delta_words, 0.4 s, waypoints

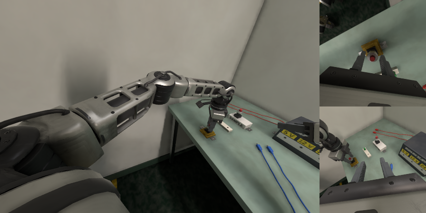R 424 249 243, 5 57 82, 100 0 -6, 42. L 265 404 399, 0 100 1, 28 -1 96, 42. Base. Camera 1261, 0 58 82, 100 0 0

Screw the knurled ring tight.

R right 0 L right 0 tipaway 0 close 19 B500500500
